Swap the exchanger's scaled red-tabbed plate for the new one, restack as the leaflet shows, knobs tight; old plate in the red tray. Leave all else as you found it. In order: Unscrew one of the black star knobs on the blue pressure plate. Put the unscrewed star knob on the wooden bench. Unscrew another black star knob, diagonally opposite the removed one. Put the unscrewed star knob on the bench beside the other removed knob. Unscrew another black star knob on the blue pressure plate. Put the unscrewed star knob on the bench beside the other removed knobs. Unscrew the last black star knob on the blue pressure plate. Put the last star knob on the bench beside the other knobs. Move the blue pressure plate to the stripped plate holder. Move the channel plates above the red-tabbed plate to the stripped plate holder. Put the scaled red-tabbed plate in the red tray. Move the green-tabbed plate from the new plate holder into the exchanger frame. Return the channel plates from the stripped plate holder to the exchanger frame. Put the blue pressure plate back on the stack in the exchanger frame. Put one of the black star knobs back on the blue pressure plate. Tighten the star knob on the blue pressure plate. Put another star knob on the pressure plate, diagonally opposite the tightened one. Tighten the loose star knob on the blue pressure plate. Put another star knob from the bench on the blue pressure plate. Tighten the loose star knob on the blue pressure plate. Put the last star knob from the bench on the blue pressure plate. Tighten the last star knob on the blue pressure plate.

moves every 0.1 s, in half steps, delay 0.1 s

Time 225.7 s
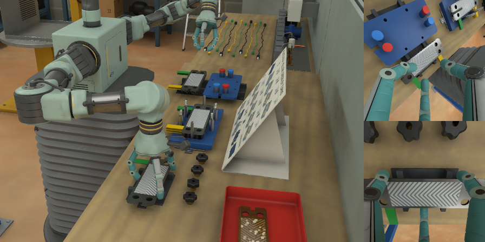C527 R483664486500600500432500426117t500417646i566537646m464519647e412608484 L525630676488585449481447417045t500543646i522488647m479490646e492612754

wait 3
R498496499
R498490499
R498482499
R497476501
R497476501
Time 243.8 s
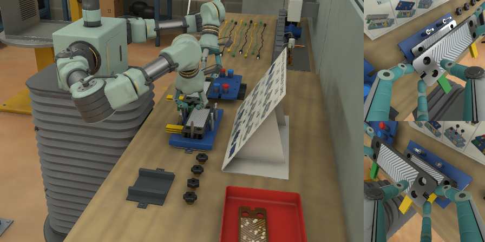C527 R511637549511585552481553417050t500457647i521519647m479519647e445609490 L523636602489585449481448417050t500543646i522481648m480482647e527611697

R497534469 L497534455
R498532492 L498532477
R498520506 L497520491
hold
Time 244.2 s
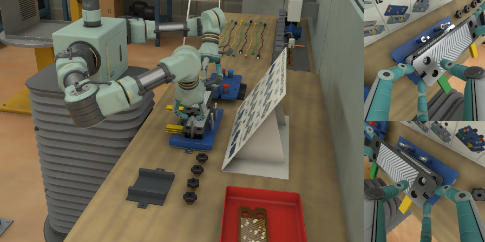C527 R511642544511585551481553417050t500457647i521519647m479519647e442611489 L524642597489585449481448417050t500543646i522481648m480482647e528614693

hold
hold
R498500511503500499500 L498500496
R498504511 L498504496
R497508512 L498508496
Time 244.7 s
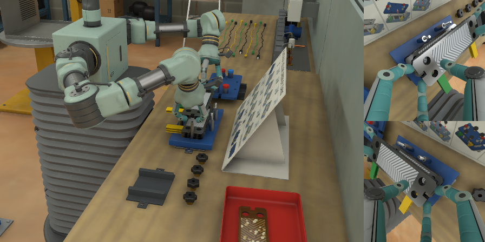C527 R511643544511585551481553417050t500457647i521519647m479519647e441612488 L523643597489585449481448417050t500543646i522481648m480482647e528615693

R497510512 L498510496
R497510512 L498510496
R498510511 L498512496
R498510511 L496512495
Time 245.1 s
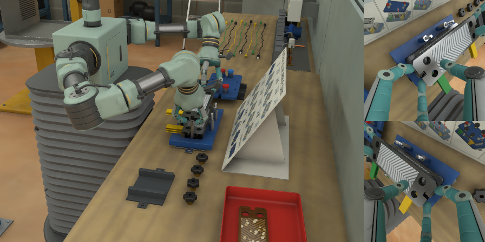C527 R511645544511585552480553417050t500457647i521519647m479519647e441613488 L524645597489585449481448417050t500543646i522481648m480481647e528616694

R498510511 L496510495
L496506495
R499502512
hold
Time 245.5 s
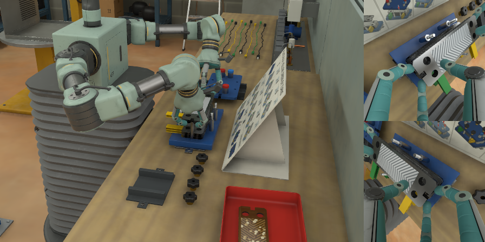C527 R511647544511585552481553417050t500457647i521519647m479519647e441613488 L524647597489585449481448417050t500543646i522481648m480481647e528617694

hold
R498496511
hold
R498500511 L498500496
R498510511 L496508495
R498518511 L496518495
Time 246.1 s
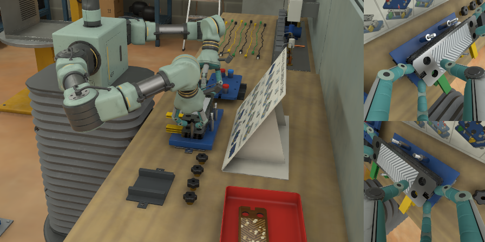C527 R511648544511585552480553417050t500457647i521519647m479519647e441614488 L524647597489585449481448417050t500543646i522481648m480481647e528618694

R498524511 L496524495
R499524512 L496524495
R498524511 L496524495
R498520511 L496520495
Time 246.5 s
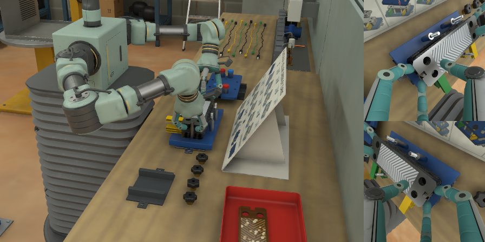C527 R511652544511585552481553417050t500457647i521519647m479519647e440616488 L524652597489585449481448417050t500543646i522481648m480481647e528621694

R498516511 L496516495
R498512511 L496510495
hold
L496502495497502501500
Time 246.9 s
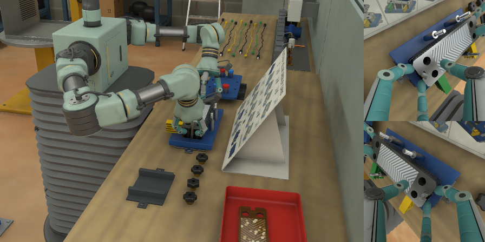C527 R511655544511585552481553417050t500457647i521518647m479518647e440617488 L524654597489585449481448417050t500543646i522482647m480482647e528622695

R499502512502500501500
hold
hold
R498504506 L497502501
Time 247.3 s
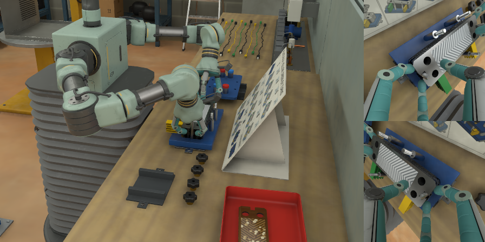C527 R511655544511585551480553417049t500457647i521518646m479518647e440617488 L524654597489585449480448417049t500543646i522482647m479482647e528622695

R496504499 L498504506
R494504494 L500504514
R493502488i500496500m500495500 L502502518i501503500m501507499
R493492486 L503490521i501500500
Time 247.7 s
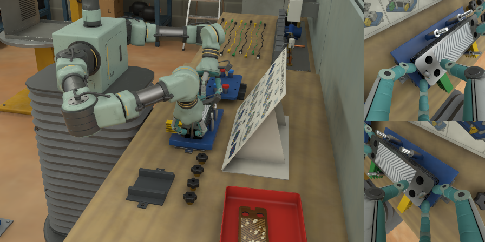C527 R511656543511585552480553418046t500457647i521513646m479513646e439617487 L524655598488585448480447417045t500543646i522487647m479488646e527623697

R492478483i500498500m500498500 L503478521i500501500m501504499
R493464488 L501462517
R496452495 L499454512
R501438506499502502500 L501438513501494503500
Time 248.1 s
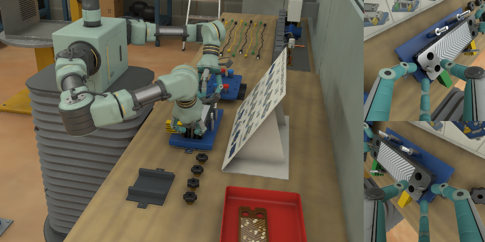C527 R510652540511585552480553418045t500457647i521511646m479511646e438615487 L524651601488585448480447418044t500543646i522488647m480491645e527620699

R507424519499508504500 L504426522503484509500
R517424550502520511500 L513424552505458525500
R529436582504532519500e570470528 L523436585511430541500
R539458610499542526500e591472540 L531458612520406552500
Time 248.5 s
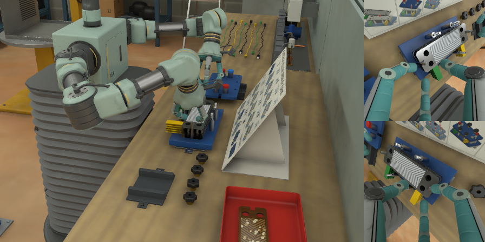C527 R512640546511585552471553420045t500457647i521511646m479511646e444611489 L526640607489585448502448415044t500543646i522488647m480491645e526614703

R544476625493550532500e609470553 L535478627530392556500
R546490629488552533500e615468565 L536490630535386555500
R546496629485554533500 L536496630538382552500
R547496628484556530500 L536496630538380547500
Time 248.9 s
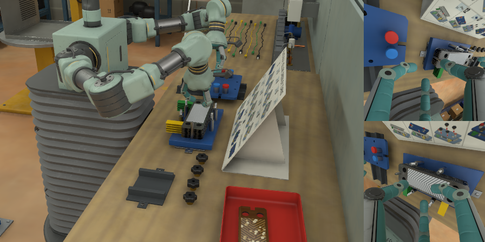C527 R520638566509589545441541430044t500457647i521511646m479511646e461605498 L533637628491590457565473429044t500543646i522488647m480491645e521610716

R546496629484558528500 L536496630539378543500
R546496629483558525500 L536496630537376539500
R546496629483558525500 L534496629535374533500
R547496628483558525500 L534498629534372528500
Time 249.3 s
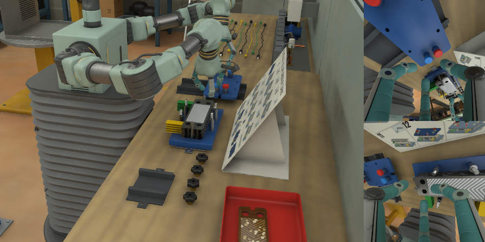C527 R528638586507594533416524451044t500457647i521511646m479511646e479599515 L539637650494596472599502487044t500543646i522488647m480491645e516606726

R547496628483560522500 L535500627533374522500
R547496628482560519500 L534512622532378517500
R546496629482560517500 L531526612531386511500
R547496628483560515500 L520544581531416504500
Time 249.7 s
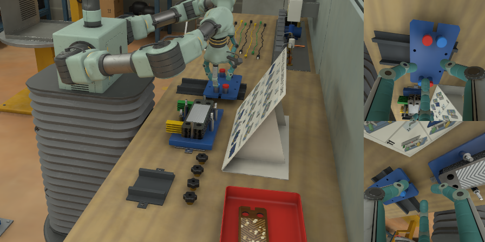C527 R536638607504598522402508480044t500457647i521511646m479511646e493593539 L545639670498599487583510555044t500543646i522488647m480491645e510604734

R545500627481560514500 L510550546528448497500
R542512620481558511500 L502540516521478497500
R539528608480552508500
R527544578479538506500
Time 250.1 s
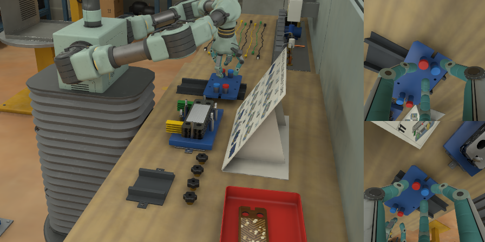C527 R544640627501600510401500512044t500457647i521511646m479511646e499590566 L547647677500600499568501574044t500543646i522488647m480491645e510605735

R514550548481522504500
R504538519486510503500
R499520504493504500500
hold
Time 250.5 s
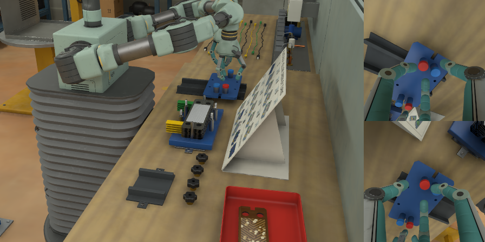C527 R546647633499600500403499522044t500457647i521511646m479511646e500592579 L547647677500600500568500573044t500543646i522488647m480491645e510605734

hold
hold
hold
R496516499500498500500t500509500i505504500m495504500 L497518498t500492500i504497500m494494501
R494532498500496500500t500512500 L495536497t500488500
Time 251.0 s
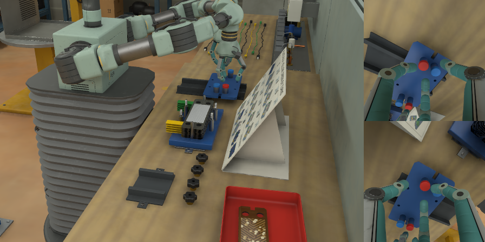C527 R546647633500600500403500522044t500457647i521511646m479511646e501593579 L547647677500600500568500573044t500543646i522488647m480491645e510605734

R495544497t500506500i503503500m497503500 L496546495t500488500
R497540498t500505498i491495497m509495497 L495542497t500495498i491505496m508504496
R497534498t500503499i501501500m499500500 L497534498501500498500t500498500i501500500m499499500
R497530498t500508498i493496497m507496497 L496530499
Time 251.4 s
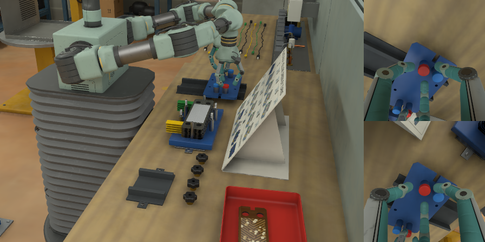C527 R546653633500600500402500521038t500467646i521512645m479512645e502597578 L547654677500600500568500573037t500531646i521487645m479488645e510609735

R497520498t500502501i506503502m494503502 L497520498t500499501
Rm496503501
hold
L498498499
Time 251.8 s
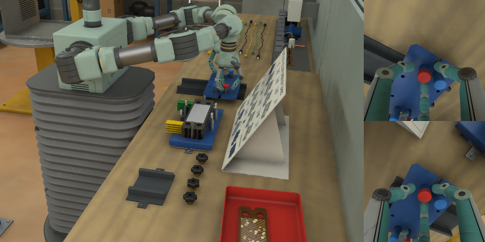C527 R546657633500600500402500521041t500470646i525514646m476514646e502599577 L547657676500600500568500573043t500530646i526485647m474486646e510611735

hold
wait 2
Rt500504500i496498500m503498500 Lt500496500i496502500m503502500
R497496498t500505500i495497500m504497500 L496494499499498502500t500495500i495502500m504502500
Rt500505500 Lt500495500i495502500
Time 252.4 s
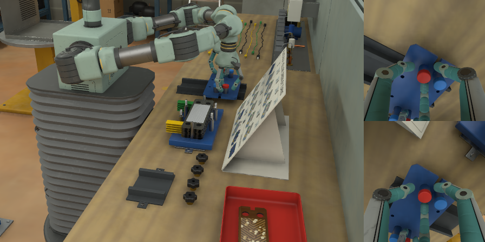C527 R546657633500600500402500521040t500472647i525514647m476514646e502599577 L547658677500600500568500573040t500528646i524486647m475486646e510611735

Rt500505500i495497500m504498500 Lt500495500i495503500m504502500
Rt500505500i495497500m504498500 Lt500495500i495503500m504502500
Rt500505500i495497500m504498500 Lt500495500i495503500m504502500
Rt500505500i495497500m504498500 Lt500495500i495503500m504502500
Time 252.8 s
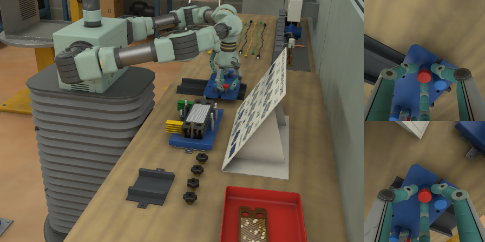C527 R546657633500600500402500521028t500478647i519510647m480512646e502599577 L546657677499600500567501574028t500522646i518489647m480488646e510611735

Rt500505500i499500499m504498500 Lt500495500i495503500m504502500
R497498498t500501500i499500499m504498500 Lt500495500i495503500m504502500
Rm504497500 Lt500501500i499500499m504502500
Rt500499499m504497500 Lt500492496i489507494m509505495
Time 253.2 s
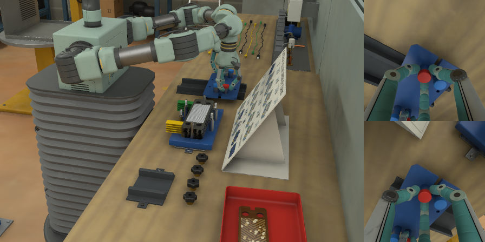C527 R546657633500600500402500521023t500481647i518510647m484509647e502599577 L546657677499600500567501574021t500518647i516491648m483490647e510611735

Rt500509496i490494495m508495495 Lt500478487i472516480m526515482
Rt500523488i474485483m524486483 Lt500472483i466520473m532519475
Rt500529483i467481475m531482474 Lm530518476
Rt500527484m530483476 Lt500473483i466519472m532520474
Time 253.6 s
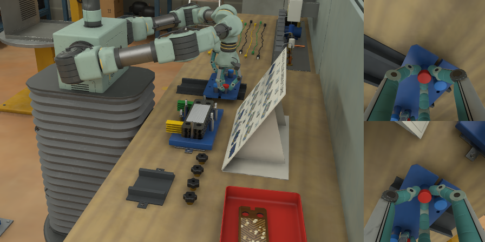C527 R546657633500600500402500521018t500483646i516510646m486508646e502599577 L546657677499600500567501574017t500516646i514493646m485490646e510611735

R495492497 L499494497501500498500t500470480i463520467m535522469
R495486497i470480476 L499488497t500467477i461522462m538524464
R495476497t500529482i466478472m533482472 L499478497t500466476i460522460m539525461
R497466498t500532478i463476466m536480467 L498466496
R495452497t500534476i461475461m539479462 L495454497
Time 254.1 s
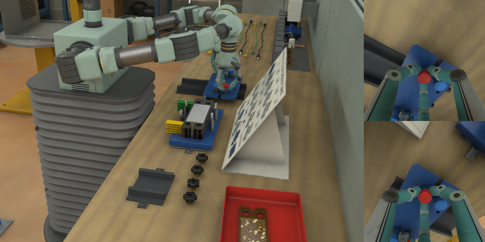C527 R546657633499600500402499521017t500484646i515510646m487507645e502599577 L547657677499600500567500574016t500515645i513493646m485490646e510611735

R492432494i461474461 L493432493
R487408487 L489410488
R485394473 L487394472
R480390455e483448472 L481390456
